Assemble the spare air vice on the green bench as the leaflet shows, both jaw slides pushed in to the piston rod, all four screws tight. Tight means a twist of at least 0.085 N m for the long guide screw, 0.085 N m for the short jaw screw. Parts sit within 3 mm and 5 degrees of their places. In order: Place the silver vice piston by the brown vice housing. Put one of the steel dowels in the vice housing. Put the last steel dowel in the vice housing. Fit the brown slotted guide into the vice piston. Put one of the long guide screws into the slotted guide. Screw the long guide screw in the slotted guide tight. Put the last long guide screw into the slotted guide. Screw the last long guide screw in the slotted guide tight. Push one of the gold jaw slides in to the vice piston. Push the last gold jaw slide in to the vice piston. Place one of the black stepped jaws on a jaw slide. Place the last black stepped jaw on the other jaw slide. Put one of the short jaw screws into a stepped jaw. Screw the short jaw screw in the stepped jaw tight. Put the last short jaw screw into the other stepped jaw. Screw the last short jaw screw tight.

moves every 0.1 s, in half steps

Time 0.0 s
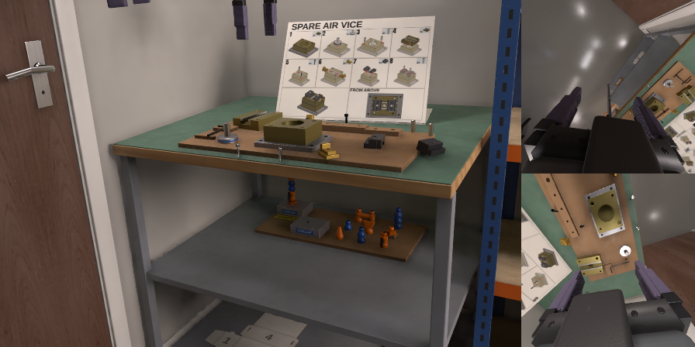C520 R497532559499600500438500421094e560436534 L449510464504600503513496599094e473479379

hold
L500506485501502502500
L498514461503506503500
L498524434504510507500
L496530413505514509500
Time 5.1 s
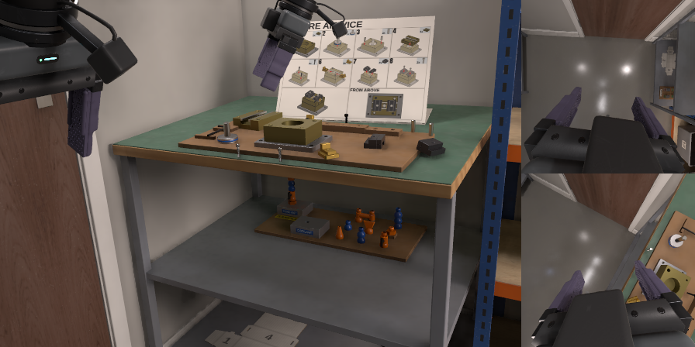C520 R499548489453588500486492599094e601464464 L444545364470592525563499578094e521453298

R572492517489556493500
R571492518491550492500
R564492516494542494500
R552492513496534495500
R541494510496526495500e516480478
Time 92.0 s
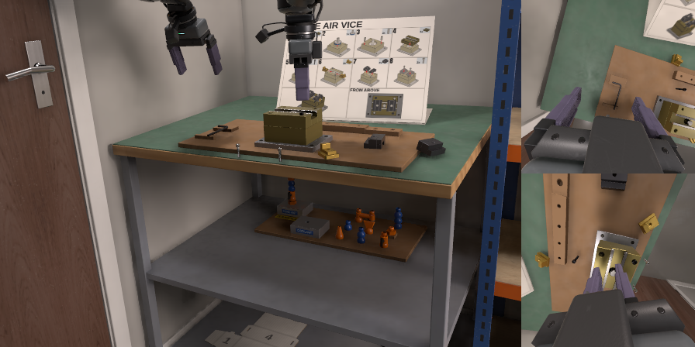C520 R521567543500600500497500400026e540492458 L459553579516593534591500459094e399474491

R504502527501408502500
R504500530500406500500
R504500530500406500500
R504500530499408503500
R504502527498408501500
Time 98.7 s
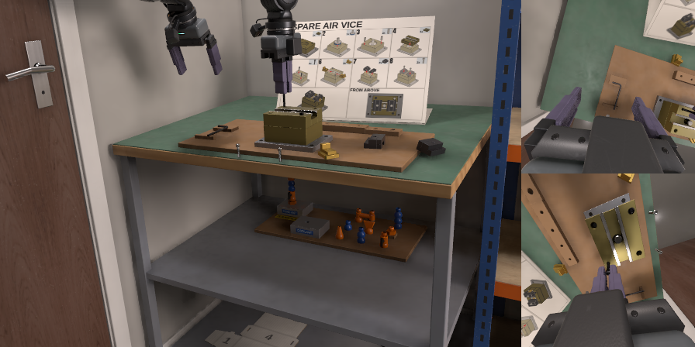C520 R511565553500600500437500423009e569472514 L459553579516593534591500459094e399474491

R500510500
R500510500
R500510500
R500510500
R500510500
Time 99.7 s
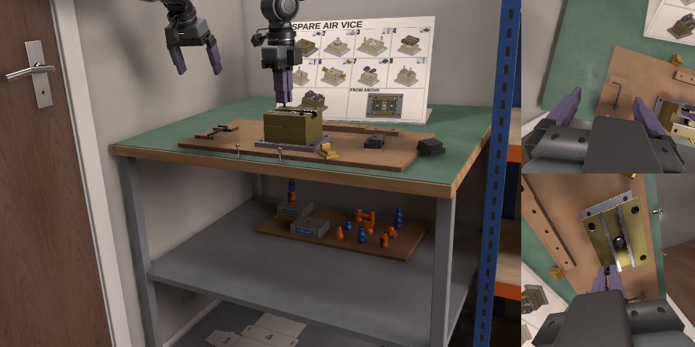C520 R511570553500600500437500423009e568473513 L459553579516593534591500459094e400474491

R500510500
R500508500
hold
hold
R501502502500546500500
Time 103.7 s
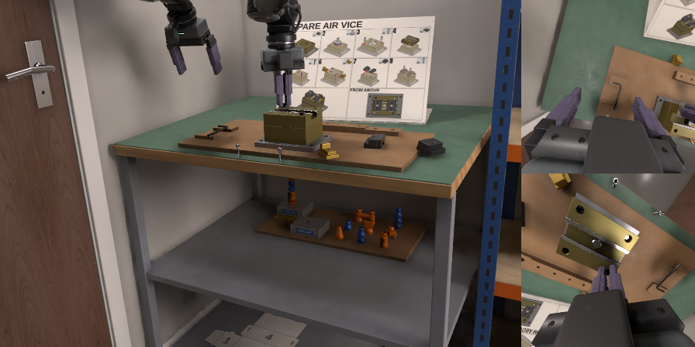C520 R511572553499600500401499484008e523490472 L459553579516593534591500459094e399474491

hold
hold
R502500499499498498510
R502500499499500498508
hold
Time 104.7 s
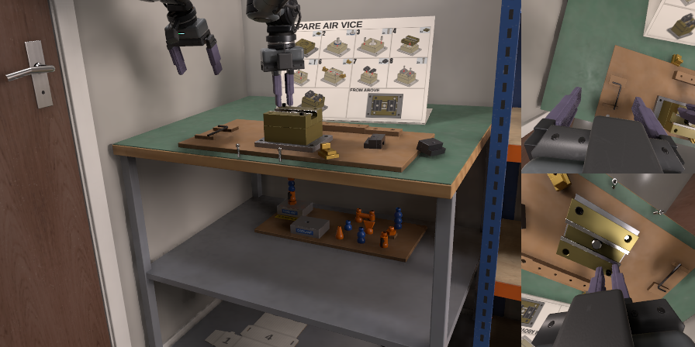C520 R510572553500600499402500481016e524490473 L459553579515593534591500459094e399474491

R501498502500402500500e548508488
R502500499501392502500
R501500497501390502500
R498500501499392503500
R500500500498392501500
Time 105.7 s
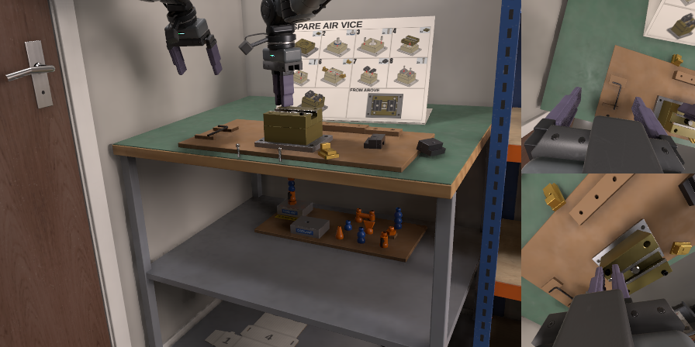C520 R511572553501600500561499421016e544492474 L459553579516593534591500459094e399474491

R500500500500392500500
R499500498498394501500
R498500501498392501500
R501500502498392501500e530490543
R501500502498394501500
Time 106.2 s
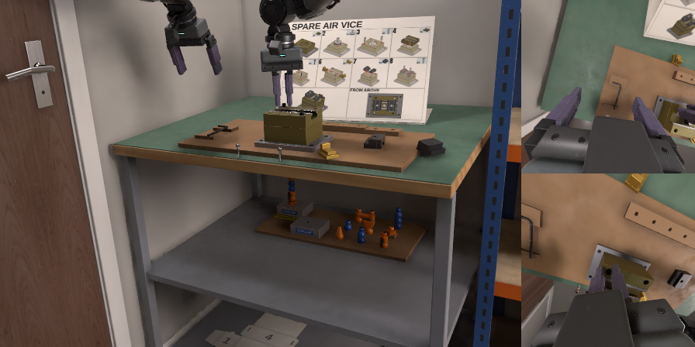C520 R510572553501600500599499512016e552490482 L459553579516593534591500459094e399474491

R503500501498392501500
R500500500498392501500
R500500500498394501500
R498500501500392500500
R500500500500392500500
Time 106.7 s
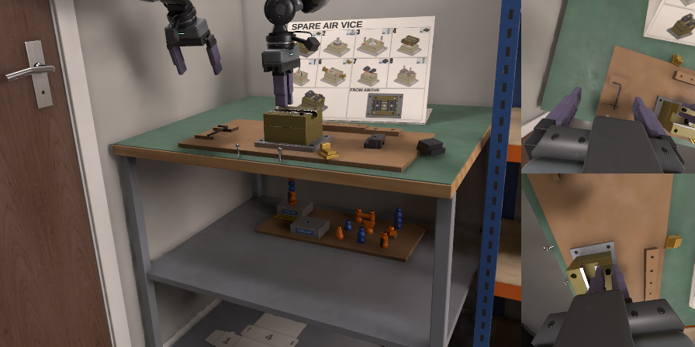C520 R511572553501600501540499592016e561484496 L459553579516593534591500459094e399474491

R500500500498392501500
R500500500498392501500
R500498500500392500500
R500498500500394500500
R500500500498392501500
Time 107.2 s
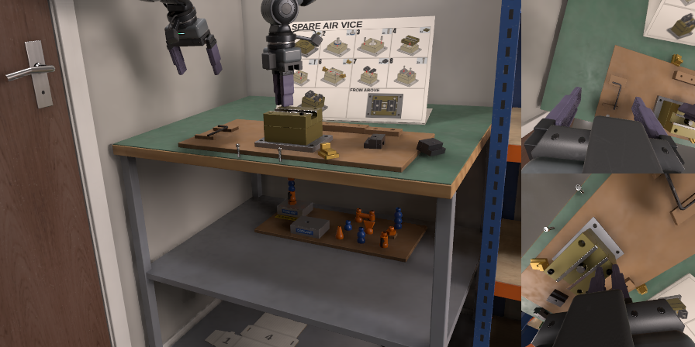C520 R511572553500600501442500581016e567476509 L459553579516593534591500459094e399474491

R501500502498392501500
R501500502500392500500
R498500501500392500500
R499500498500392500500
R500498500498392501500
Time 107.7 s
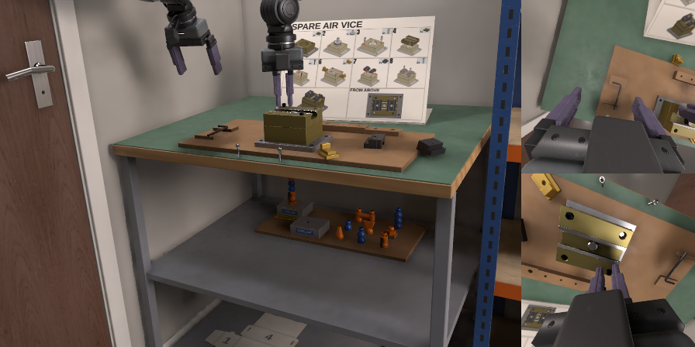C520 R511572553500600500400500502016e568466521 L459553579515593534591500459094e399474491

R500498500498392501500
R498500501500392500500
R500500500500416500500
R500500500500460500500
hold
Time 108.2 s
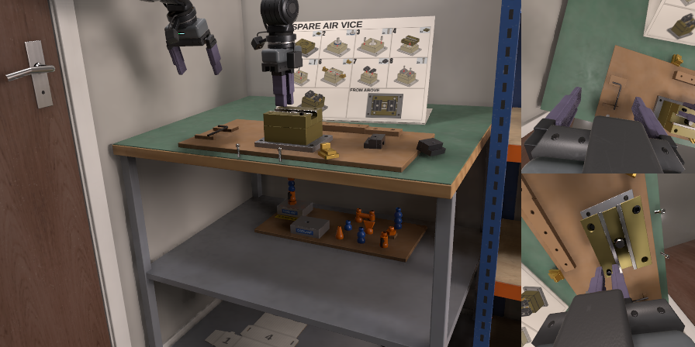C520 R511572553500600500437500423016e566459529 L459553579516593534591500459094e399474491

hold
hold
R500498500500500500484
hold
R501500502
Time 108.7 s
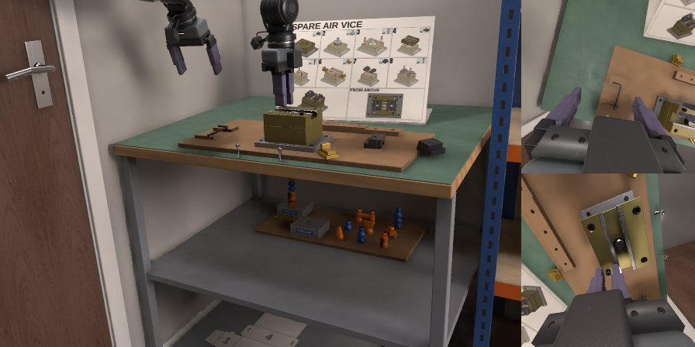C520 R511572553500600500437500422016e566459529 L459553579516593534591500459094e399474491

hold
hold
hold
R501500502500526500500
R501500502500570500500
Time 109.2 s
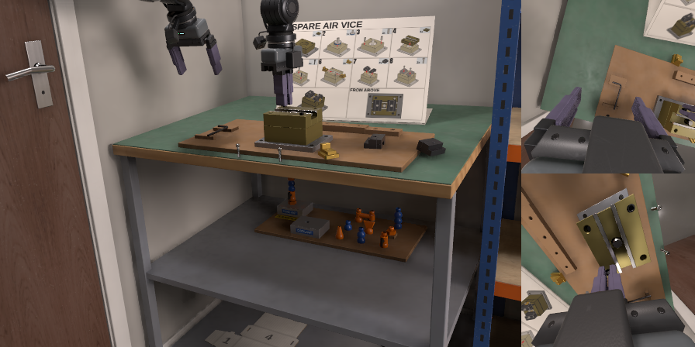C520 R511572553500600499426500433008e566459529 L459553579516593534591500459094e399474491

R501502502500600500500
R501502502500608500500
R501502502502608499500
R501502502502610499500
R501502502500610500500
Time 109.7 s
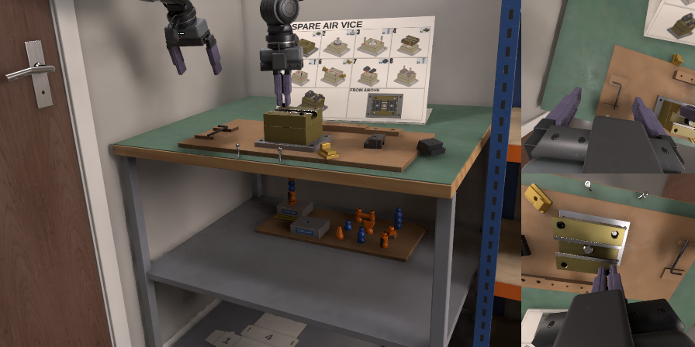C520 R510572553500600500402500518008e568469518 L459553579516593534591500459094e399474491

R501502502500608500500
R503502501500608500500
R503502501500610500500
R503502501500610500500
R503502501499608498500
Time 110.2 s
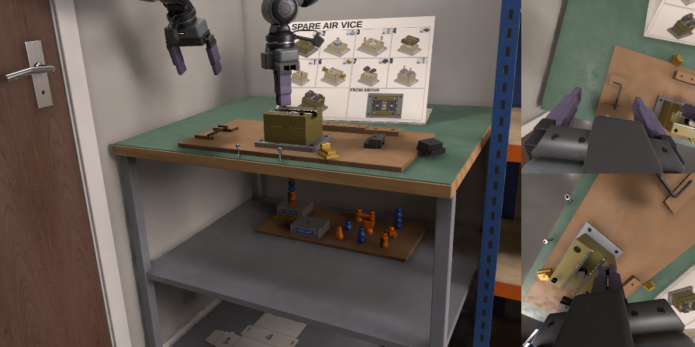C520 R510572553499600500476500597008e566478506 L459553579515593534591500459094e399474491

R503502501499608498500
R504502500502608499500
R503502498502608499500
R503502498499610498500
R503502498497610499500e468522454
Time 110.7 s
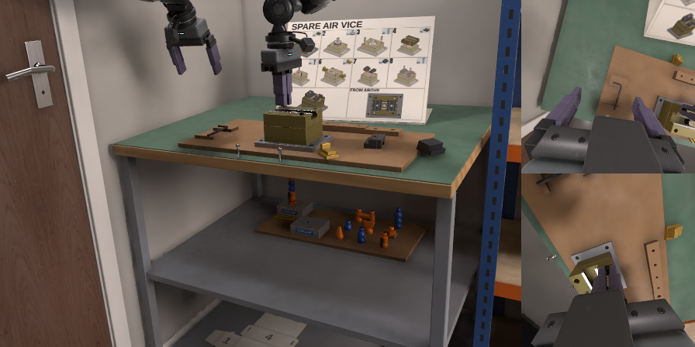C520 R510572554500600500571500570008e558486492 L459553579515593534591500459094e399474491

R503502498500608500500
R502502496500608500500
R502502496500608500500
R501502497497608499500
R501502497498608501500
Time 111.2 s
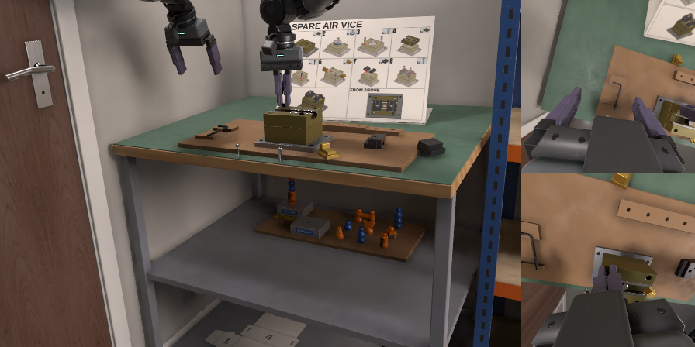C520 R511572554500600500597500475008e550491480 L459553579515593534591500459094e399474491

R501502497500610500500
R501502497500610500500
R501502497500608500500
R501502497500608500500
R499502498500608500500
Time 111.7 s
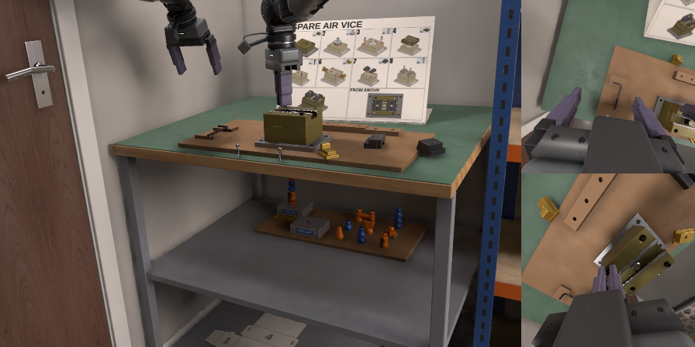C520 R511572553501600500527500404008e542492472 L459553579515593534591500459094e399474491

R499502498500608500500e474500492
R499502498500608500500
R499502498500608500500
R499502498500610500500
R500502500500610500500
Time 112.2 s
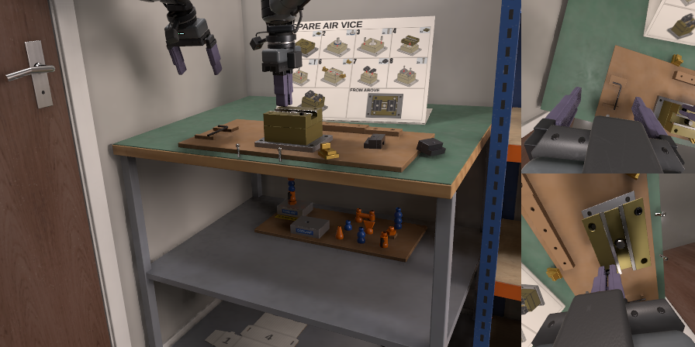C520 R511572553500600500431500427008e533491471 L459553579515593534591500459094e399474491

R500502500500608500500e461494504
R500502500500608500500
R500502500500584500500
R500502500502540499500
R500502500502510499500
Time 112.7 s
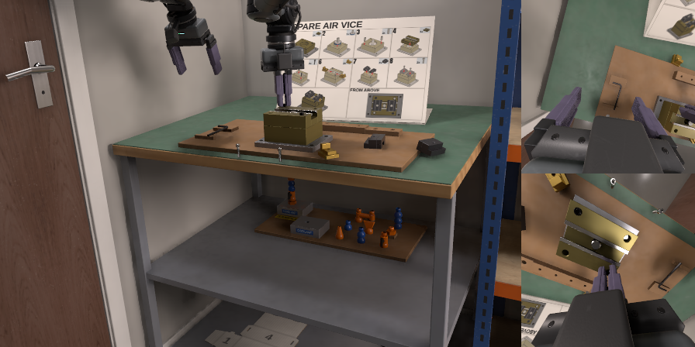C520 R511572553500600500401500488008e524490472 L459553580515593534591500459094e399474491

hold
hold
R500500500500500500500
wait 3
R500500500500500500500
hold
hold
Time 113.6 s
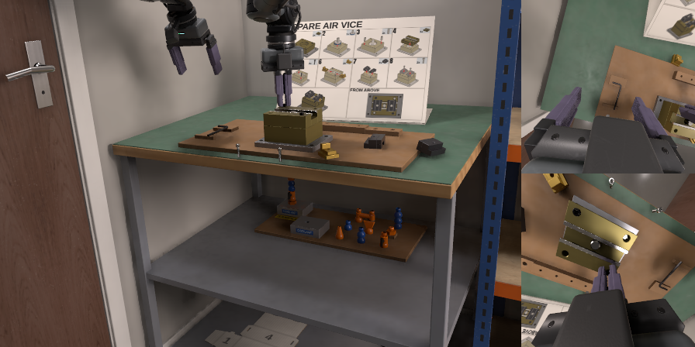C520 R511572553500600500401500490008e524490472 L459553579516593534591500459094e399474491

hold
R502500499500500500510
R502500499500500500508
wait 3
R498500501
R498500501500488500500
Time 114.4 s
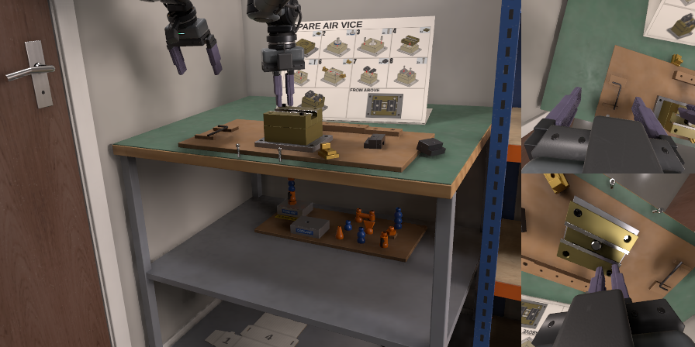C520 R511572553500600500401500490016e524490472 L459553579516593534591500459094e399474491

R498500501500446500500
R501500502500408500500
R503502501500394500500
R500502500500392500500
R498500501499392503500
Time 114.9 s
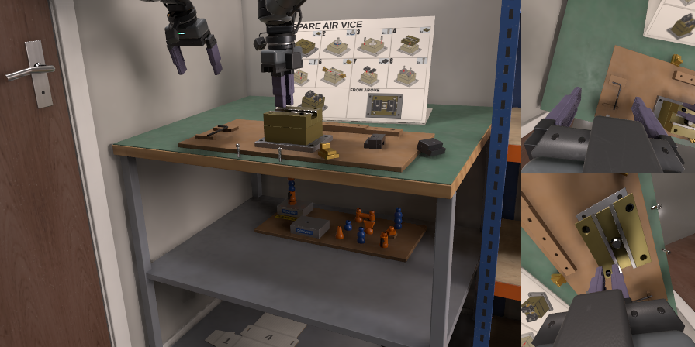C520 R511573553501600500438500422016e533491471 L459553579516593534591500459094e399474491

R501498502499392503500e539504500
R500500500500392500500
R502500499500392500500
R498500501499392503500
R501500502499392503500
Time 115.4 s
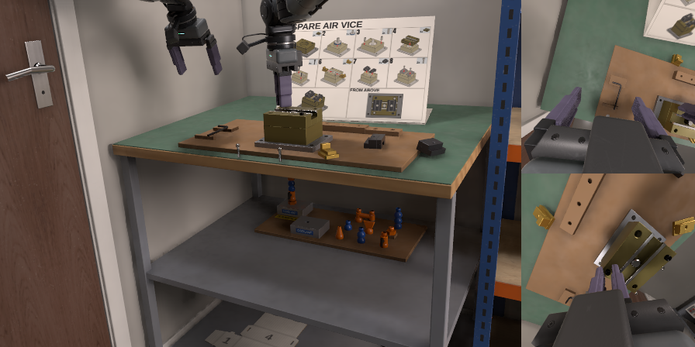C520 R511572553501600500536500407016e542492473 L459553579516593534591500459094e399474491

R500500500498392501500
R500500500498392501500
R500500500498392501500
R500500500500394500500e531492533
R500500500501392502500
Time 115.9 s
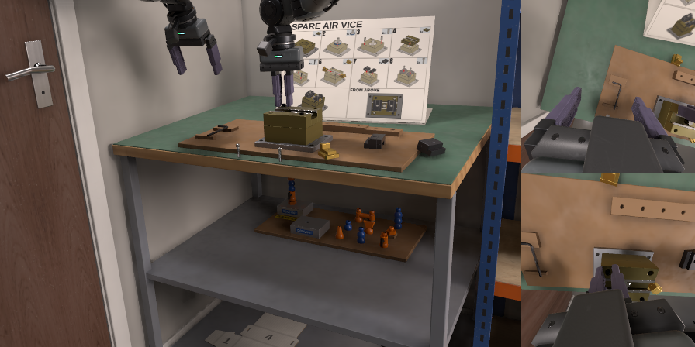C520 R511572553501600500596499473016e549491479 L459553579516593534591500459094e399474491

R500500500498392501500
R500500500498394501500
R498500501498394501500e534482554
R502500499498392501500
R501500502500392500500
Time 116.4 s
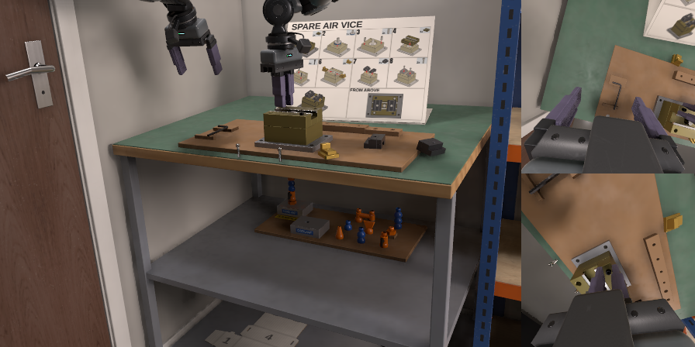C520 R511572553500600500565499576016e559486492 L459553579516593534591500459094e399474491

R500500500500392500500
R500500500498392501500
R501500502498394501500
R498500501500392500500
R498498501500392500500
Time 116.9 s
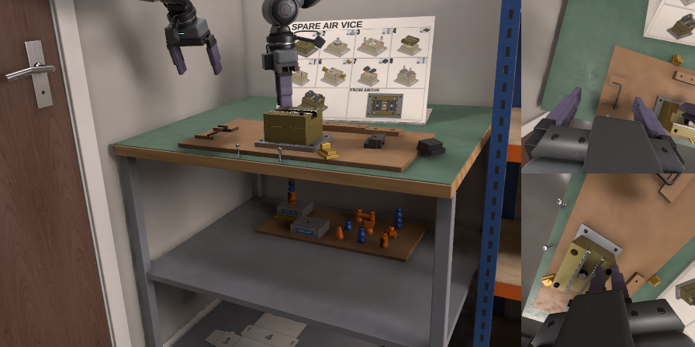C520 R511573553500600501467500594016e566478506 L459553579516593534591500459094e399474491

R498498501498392501500
R501500502498392501500
R502500499500392500500
R500500500500392500500
R500500500500392500500
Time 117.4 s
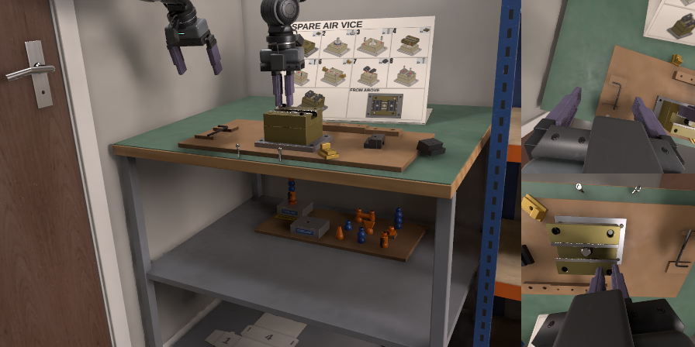C520 R511573553500600500402500520016e568469518 L459553579516593534591500459094e399474491

R500498500500392500500
R500498500498392501500
R498500501498392501500
R498500501500402500500
R500500500500442500500
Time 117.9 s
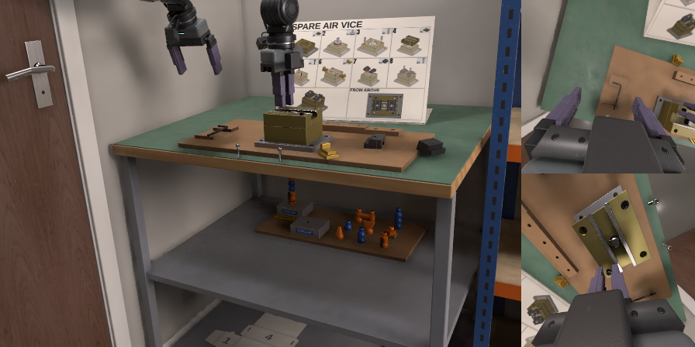C520 R510572553500600500430500428016e566459529 L459553579515593534591500459094e399474491

hold
hold
hold
R500500500500500500484
hold
hold
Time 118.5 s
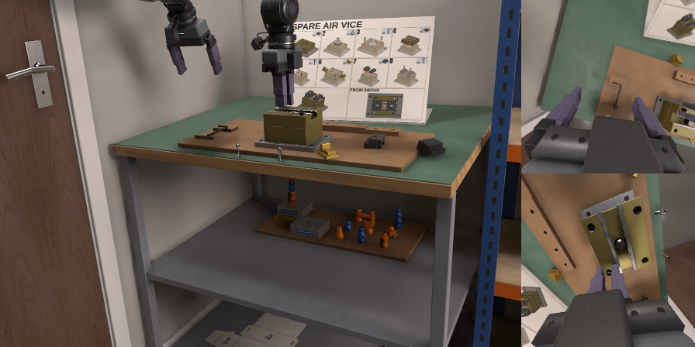C520 R511573553500600500437500423011e566458530 L459553579516593534591500459094e399474491

hold
hold
hold
R501498502500510500500
R501500502500550500500
R501500502500590500500
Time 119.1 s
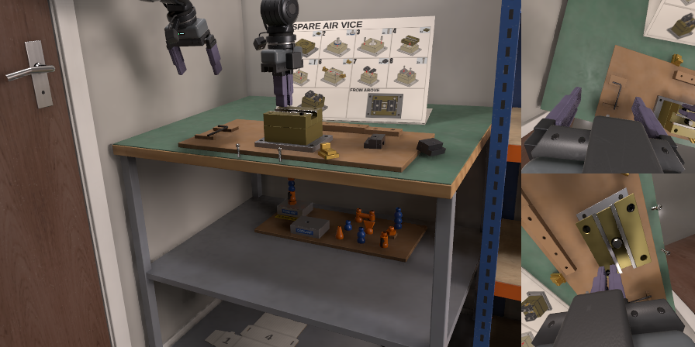C520 R511573553500600499425500434009e566460528 L459553579516593534591500459094e399474491

R501500502500606500500
R501500502502610499500
R501500502502610499500
R501500502500608500500
R501500502500608500500
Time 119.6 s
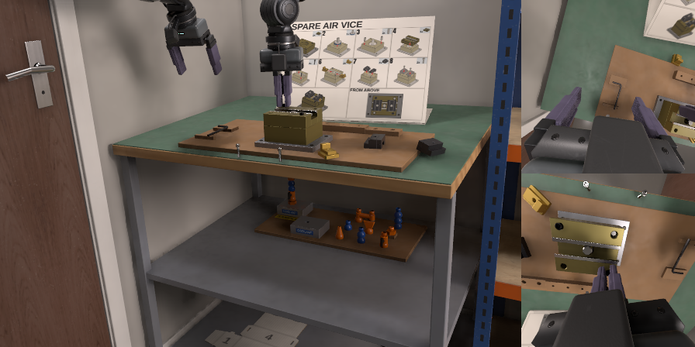C520 R510573553500600500405500530009e568470517 L459553579515593534591500459094e399474491

R501500502500608500500
R503500501500608500500
R503500501502608499500
R503500501502608499500
R503500501500608500500
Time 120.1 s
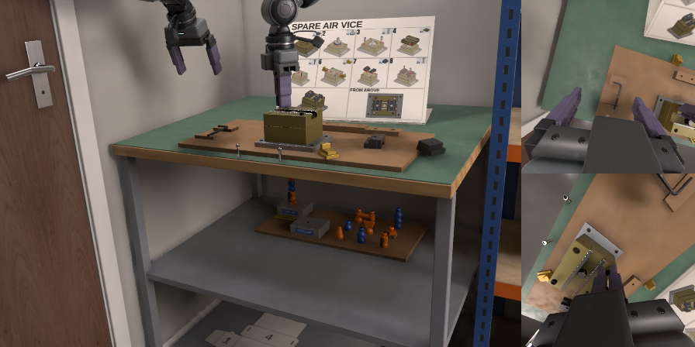C520 R510573553500600501477499597009e565479505 L459553579515593534591500459094e399474491

R503500501500608500500
R502500499499610498500
R502500499499608498500
R502500499500608500500
R502500499500608500500
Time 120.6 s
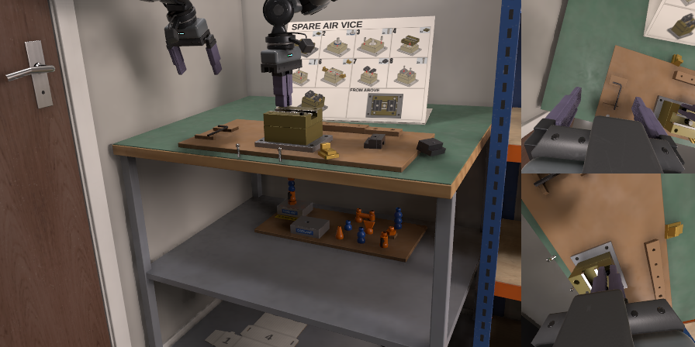C520 R510573554500600500573500569009e557487491 L459553579515593534591500459094e400474491

R501500497500608500500
R501500497500608500500
R501500497500608500500
R501500497498608501500e471508466
R501500497498608501500
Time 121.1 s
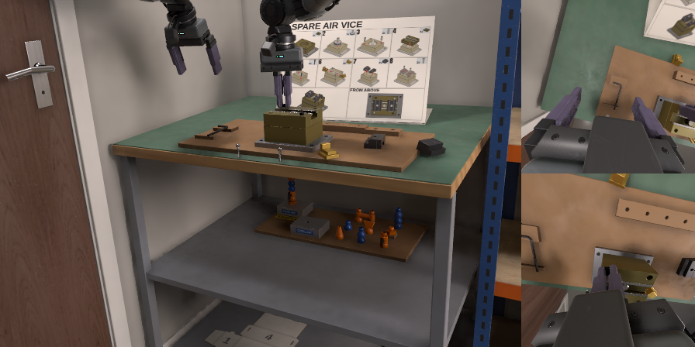C520 R511573554500600500596500472009e549491479 L459553579515593534591500459094e399474491

R501500497500608500500
R501500497500608500500
R499500498500608500500
R499500498500608500500
R499500498500608500500
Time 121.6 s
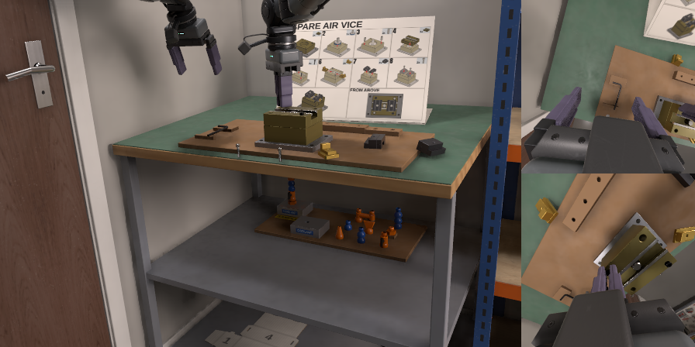C520 R511573553500600500525500403009e541492472 L459553579515593534591500459094e399474491

R499500498500608500500
R499500498500610500500e470498497
R499500498500608500500
R499500498500608500500
R500500500500610500500
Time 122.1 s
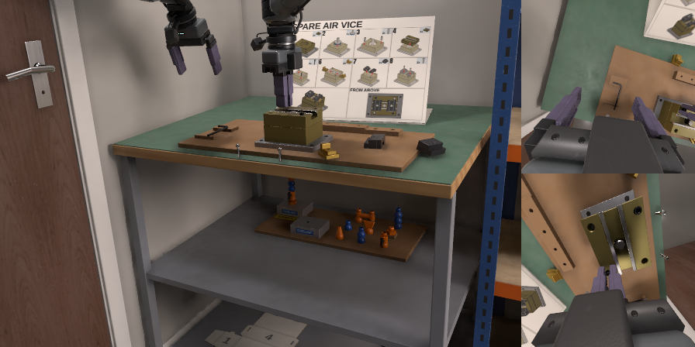C520 R511573553500600500430500429009e532491471 L459553580515593534591500459094e400474491

R498500501500608500500e458494508
R500500500500598500500
R500500500500558500500
hold
hold
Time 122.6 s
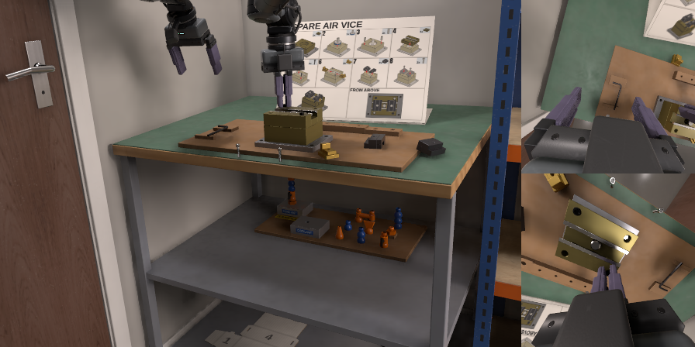C520 R511573553500600500401500489009e524490472 L459553579515593534591500459094e399474491

hold
R500500500500498500510
R500500500500498500507
hold
hold
R499498503500490500500
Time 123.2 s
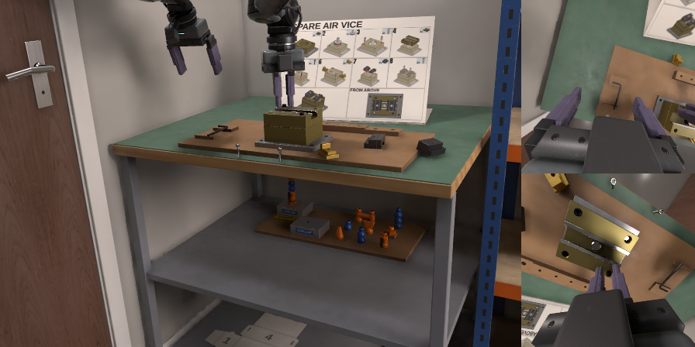C520 R511573553500600499401500487016e524490472 L459553579516593534591500459094e400474491

R499498503500450500500
R499500503500410500500
R502500499500392500500
R500500500501392502500
R500500500501392502500
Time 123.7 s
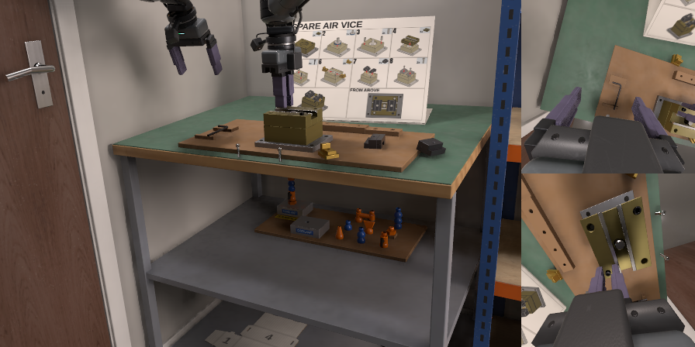C520 R511573553500600500446500416016e533491471 L459553579516593534591500459094e399474491

R500498500501392502500e539504500
R500500500498392501500
R500500500498392501500
R498500501499392503500
R500500500501392502500
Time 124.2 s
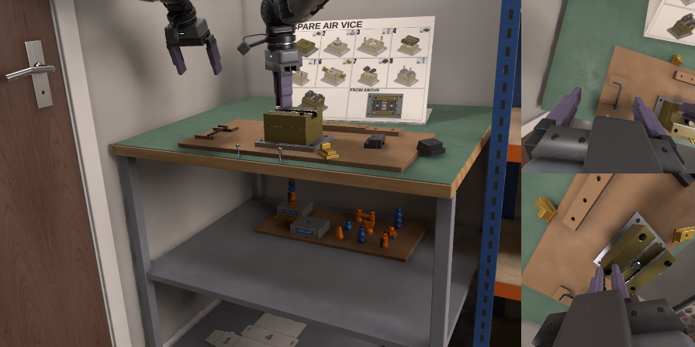C520 R511573553501600500536499407016e542492473 L459553579516593534591500459094e399474491

R500500500500392500500
R500500500498394501500
R500500500498394501500e527496530
R500500500498392501500
R501500502498392501500
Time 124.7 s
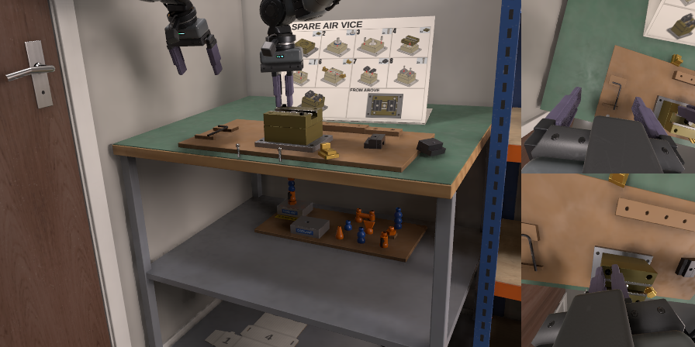C520 R511573553501600500600499494016e550491480 L459553579516593534591500459094e399474491

R498500501499392503500
R500500500500392500500e535484549
R503500501500392500500
R501500502498392501500
R498500501498392501500
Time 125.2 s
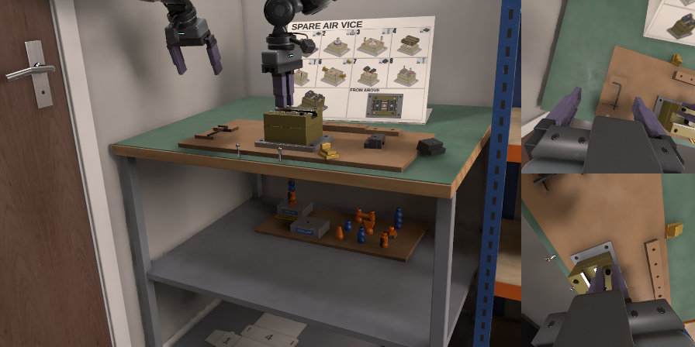C520 R511573553500600500556499583016e559486492 L459553579516593534591500459094e399474491

R498500501498394501500
R500498500498394501500
R500498500500392500500
R500500500500392500500
R500500500500392500500
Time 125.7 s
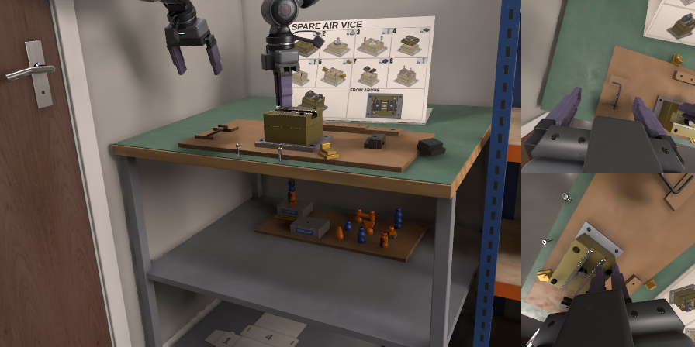C520 R511573553500600500458500591016e566478506 L459553579516593534591500459094e399474491

R500500500498392501500
R500500500498392501500
R501500502500392500500
R500498500500392500500
R500498500500392500500
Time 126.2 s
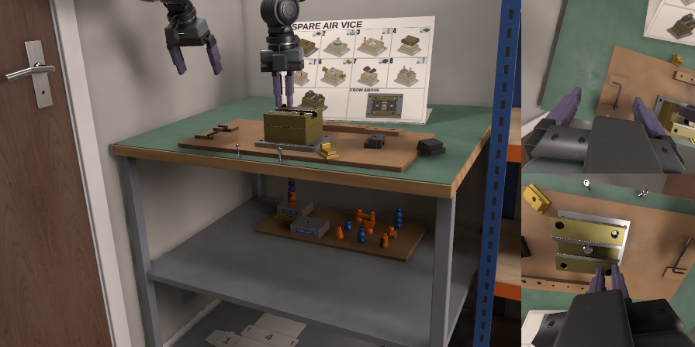C520 R511573553500600500402500520016e568469518 L459553579516593534591500459094e399474491

R498500501500392500500
R500500500498392501500
R500500500498392501500
R500500500500402500500
R498498501500442500500
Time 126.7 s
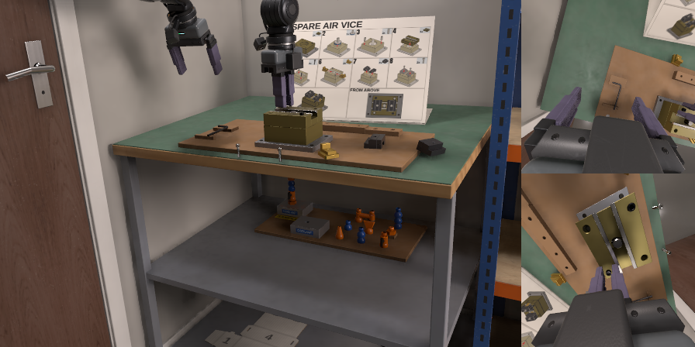C520 R511573553500600500434500425016e566459529 L459553579515593534591500459094e399474491

R500498500500482500500
hold
R502500499500500500500
hold
R500500500500500500484
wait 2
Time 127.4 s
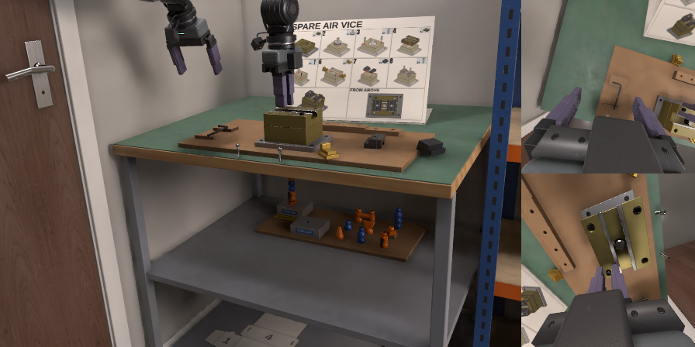C520 R511573553500600500437500422016e566458530 L459553579516593534591500459094e399474491

hold
hold
hold
R499500503500512500500
R499500503500552500500
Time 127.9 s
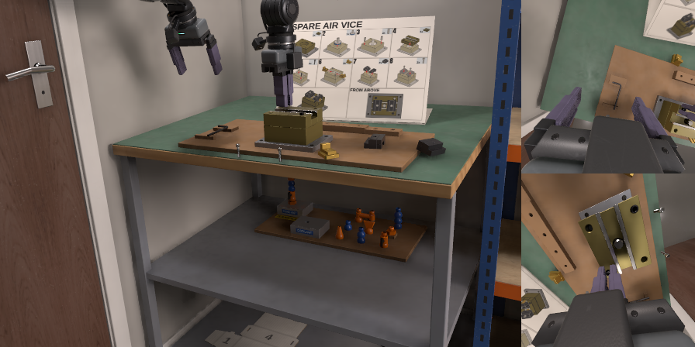C520 R511573553500600500430500428009e566459530 L459553579516593534591500459094e399474491

R498500501500590500500
R499500503500606500500
R499500503501608502500
R501500502503610501500
R501500502502608499500
